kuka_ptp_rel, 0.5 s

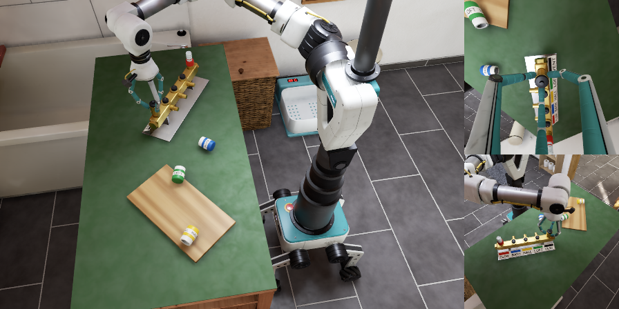R joints 115 44 -106 84 -76 90 -74, 588 -207 994, 0 -1 -100, 39 -92 1, 28, tips 0 -20 199, 18 10 199, -17 10 199. Torso joints 296. Base. Camera 446 681 1891, -8 -58 -81, -99 15 -1

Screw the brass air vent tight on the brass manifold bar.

PTP_REL {A1 2.23, A2 -0.48, A3 -3.80, A4 0.23, A5 1.90, A6 -2.08, A7 58.76}
GRIP(13.2)
SET_torso({t1 1.3})
